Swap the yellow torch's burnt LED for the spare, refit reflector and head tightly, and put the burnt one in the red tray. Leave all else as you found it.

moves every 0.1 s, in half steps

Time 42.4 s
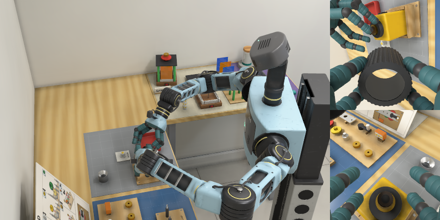C537 R481783568453559435419500559057t519463631i519537631m481536631r481464631e552772663 L481767532482565574497575434039t518528631i519472630m481474630r481526631e552726444

Li503517495m503514496r503486496
Rm500494500r500506500 Li503517495m503514496r503486496
Rm500488501r500512501 Li503517495m503514496r503486496
Rm500484498r500516498 Li503517495m503514496r503485496
Rm500484498r500516498 Li503517495m503514496r503485496
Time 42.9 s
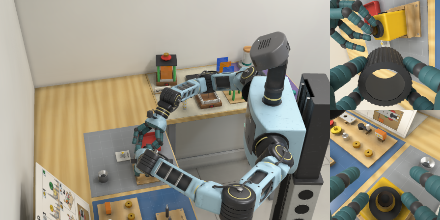C537 R481783568453559435419500559057t519463631i519537631m481526631r481474632e552772663 L481767532482565574497575434039t518528631i519472630m481474630r481526631e552726444

Rm500484497r500516497 Li503517495m503514496r503486496
Rm500486497r500514497 Li503517495m503514496r503486496
Rm500486497r500514497 Li503517495m503514496r503486496
Rm500485495r500515495 Li503517495m503514496r503485496
Li503517495m503514496r503485496
Li503517495m503514496r503486496
Li503517495m503514496r503486496
Li503517495m503514496r503486496
Li503517495m503514496r503486496
Lt499489497i503517495m503514496r503485496
Li503517495m503514496r503485496
R502498501 Li503517495m503514496r503486496
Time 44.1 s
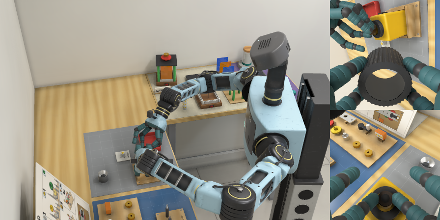C537 R481783568453559435419500559057t519463631i519537631m481516631r481485631e552772663 L481767532482565574497575434039t518528631i519472630m481474630r481526631e552726444

R502496501 Li503517495m503514496r503485496
R502492501 Li503518495m503515496r503485496
R502486501 Li503518495m503515496r503484496
R502484501 Li502518495m503515496r503484496
R502486501 Li502518495m502515496r503484496
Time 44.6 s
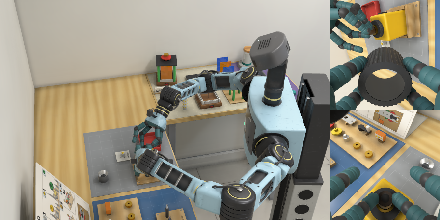C537 R481782568453559435419500559057t519463631i519537631m481516631r481485631e552771663 L481767532482565574497575434039t518528631i519472630m481474630r481526631e552726444

R502492501 Lt500488497i502518494m502515495r503484495
R502494501 Li502518495m502515496r502484496
Li502518495m502515496r502485496
Li502518495m502515496r502484496
